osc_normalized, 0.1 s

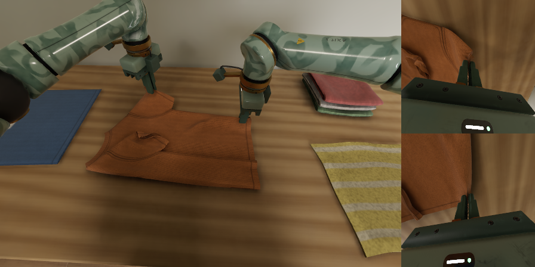R 592 -103 838, 8 0 -100, 100 -5 8, 4. L 669 185 877, 7 -1 -100, 91 -40 7, 4. Base. Head 3 50. Camera 226 4 1193, 64 3 -77, 5 -100 0

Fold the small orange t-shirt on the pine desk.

[-0.023, 0.001, 0.023, 0.003, -0.022, -0.002, 0.93, -0.063, 0.000, 0.053, -0.016, -0.017, 0.065, 0.93, 0.000, 0.000, 0.000, 0.000, 0.000]
